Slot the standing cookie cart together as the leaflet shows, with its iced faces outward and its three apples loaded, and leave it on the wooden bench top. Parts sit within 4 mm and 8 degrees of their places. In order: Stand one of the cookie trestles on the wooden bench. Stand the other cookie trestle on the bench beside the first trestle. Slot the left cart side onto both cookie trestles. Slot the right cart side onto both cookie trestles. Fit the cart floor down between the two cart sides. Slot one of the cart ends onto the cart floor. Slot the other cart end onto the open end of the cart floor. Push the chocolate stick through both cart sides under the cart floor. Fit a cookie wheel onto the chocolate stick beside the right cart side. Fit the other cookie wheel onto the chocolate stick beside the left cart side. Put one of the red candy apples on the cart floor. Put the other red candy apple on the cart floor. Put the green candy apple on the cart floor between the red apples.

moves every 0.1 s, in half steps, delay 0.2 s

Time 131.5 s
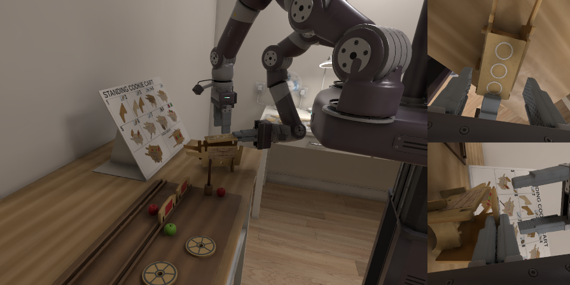C520 R521585489403506475494400500006e557519523 L511578487506600503465500594071e533468446

R502500501467502494500 L499494502499462502500
R501500498466504493500 L500494500500462500500
R501500498466504493500 L500496500500464500500
R501500498467502491500 L498496499499464502500
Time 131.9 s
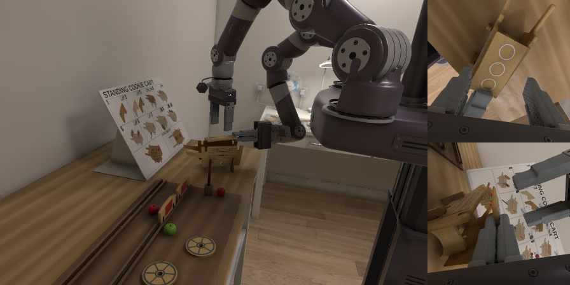C520 R521585490403505475489403521006e557520523 L510577488504600503441500581071e534467446

R500502500469502492500 L500498500499464502500
R503510500476502495500 L500500500500464500500
R504518498487502498500 L500500500500464500500
R506526499 L501500498499462502500
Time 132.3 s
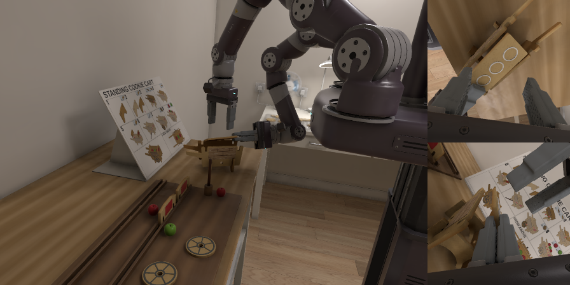C520 R521586490403505476484412546006e557522524 L510577488503600503419500559071e534467446

R506532499 L501502498499462502500
R504528498504500501500 L501502498500464500500
R504520498512500501500 L501502498500464500500
R501512498522498504500 L500504497498464499500
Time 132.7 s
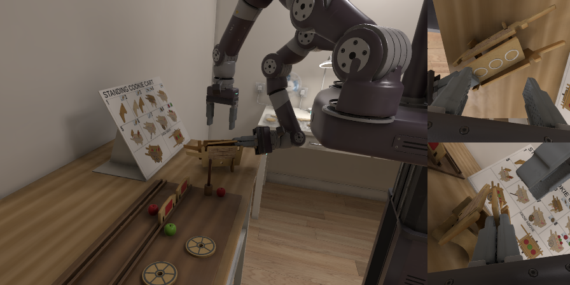C520 R522592490403505477484413547006e558528524 L510577489501600503407500537071e534468447

R501508498530498507500 L500506497498464499500
R502508497533498509500 L502506497499464502500
R502506497535498510500 L502508497499464502500
R501506498536498508500 L502508497498464499500
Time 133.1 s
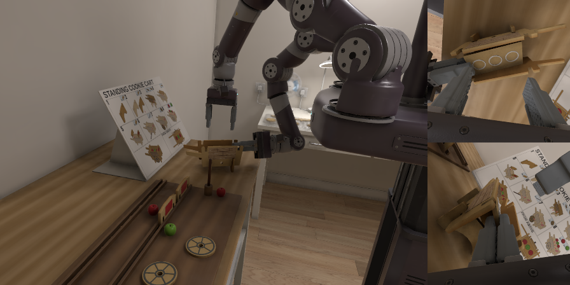C520 R522595490403505476487406532006e559530523 L509578489501600502401501510071e534469448

R500506497534498507500 L504508495498464499500
R500506497529498508500 L504508495499470502500
R502506497523498506500 L504506495499476502500
hold
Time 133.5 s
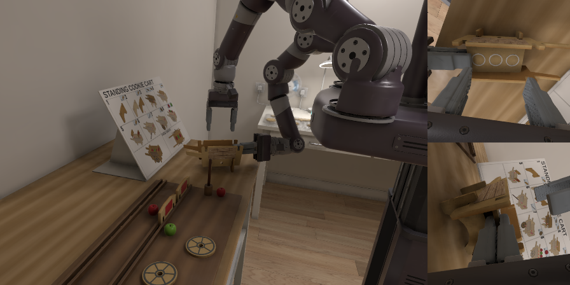C520 R522597490403505476493400507006e560531522 L510581488500600501401500483071e534470448

R501500498 L501498498500496500500
L500498497
hold
hold
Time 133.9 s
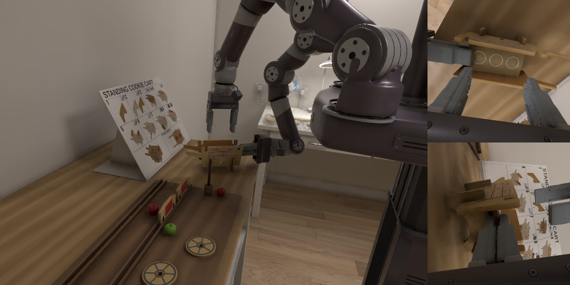C520 R522598490403505476495400500006e561532523 L510581488500600500403500475071e534471449

hold
R502498497
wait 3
R500498497
R495498496
R495498496
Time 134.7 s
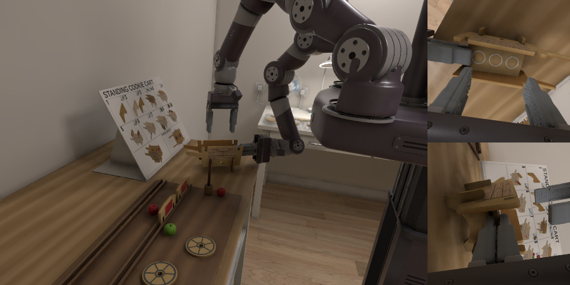C520 R522598490403505476495400500006e560532522 L510581488500600500403500475071e534471449

R495496496
hold
R500498497502500501522
hold
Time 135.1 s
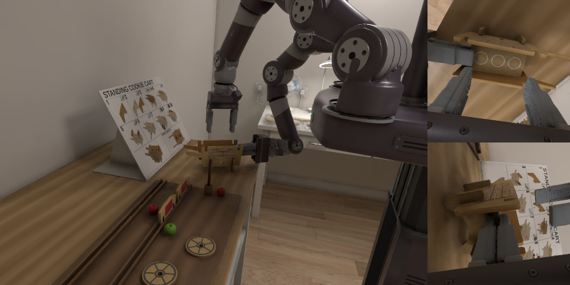C520 R521598490403505476495400500006e559531522 L510581488500600500403500475071e534471449

hold
hold
R504498498
R516498502
R529500504
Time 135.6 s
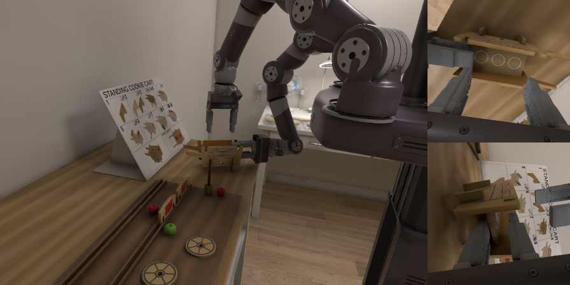C520 R521598490403504476496400499028e559532522 L510581488500600500403500475071e534471449

R535500506
R533500506
R520498502
hold
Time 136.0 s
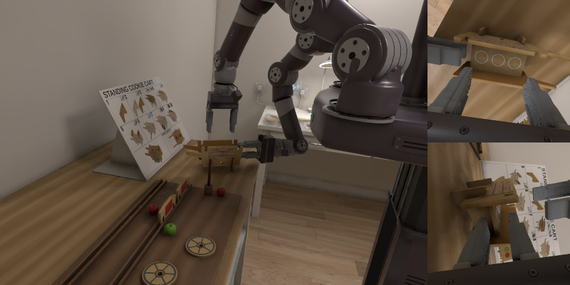C520 R528598491403504476496400499028e567533527 L510581488500600500403500475071e534471449

R500498497
hold
R501496498 L498496496500502500497
R513486502 L481484486505510504500
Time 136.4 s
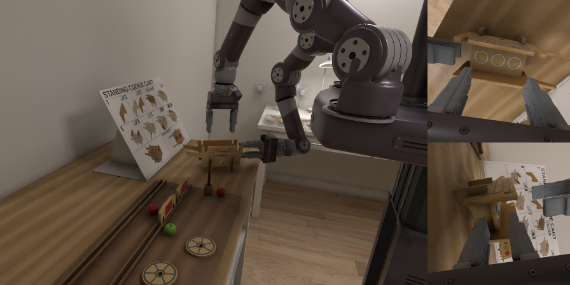C520 R528598491403504476496400499028e568533528 L510581488500600500403500475071e534471449

R522476504 L457470471508518506497
R517480500 L442470446507522507497
L436476427505524506497
L439490414501522506497
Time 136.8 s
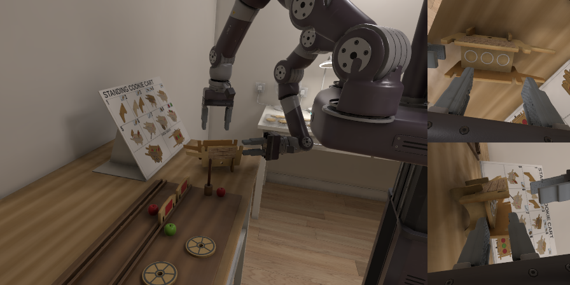C520 R531594492403504476496400499028e572530531 L500576480496600505401497489064e531466443

L446502407498520503497
L456512404496518502497
L462522402496516502497
L470532402494516501497
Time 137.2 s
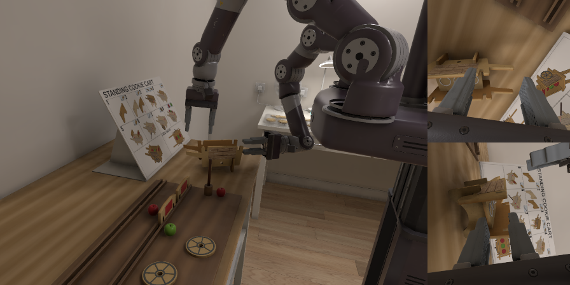C520 R531594492403504476496400499028e572530531 L489577464495600506400495502059e523462432

L476540404494518498497
L483552407494520495497
L490558411494520495497
L498556427495518496497
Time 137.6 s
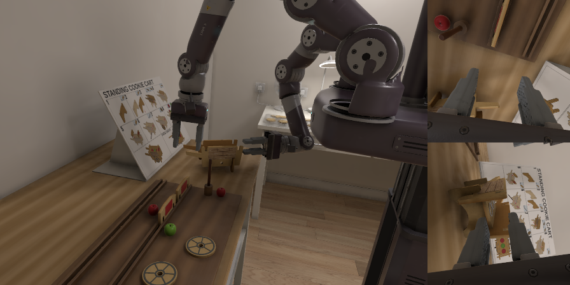C520 R531594492403504476496400499028e572530531 L483587441498600502402498518052e514466424

L503548448497516498497
L504526474497510498497
L503508490498504499497
L501500498499500502497
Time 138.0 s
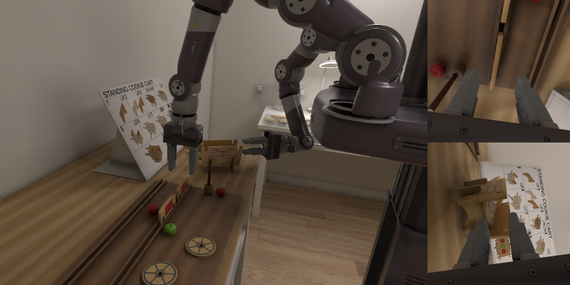C520 R531594492403504476496400499028e572530531 L483595432501600501404501527047e508473420

L503498500499498502497
L503498500500500500497
L501498498500500500497
L500498497500500500497
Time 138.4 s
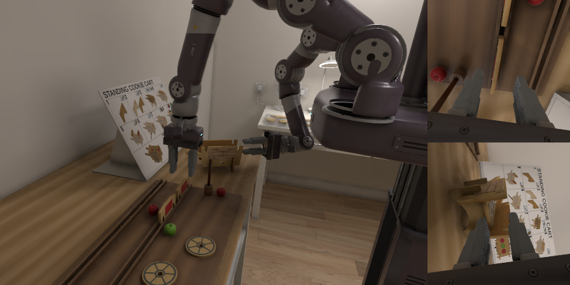C520 R531594492403504476496400499028e572530531 L484595432501600500404500527041e508473420

L501498498500500500497
L501500498500500500497
L502502497500500500495
L505514494500498500495
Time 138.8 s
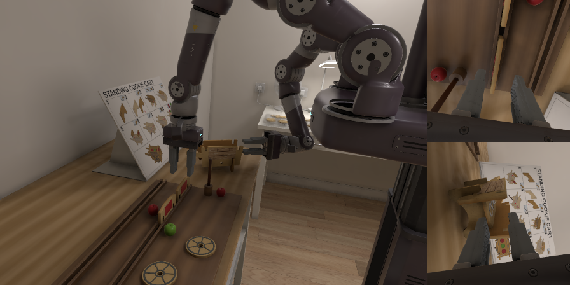C520 R531594492403504476496400499028e572530531 L483595432501600500404501527035e508473420

L507530490499494502495
L503534492499496502495
L502530497500498500495
L501528498502500501495
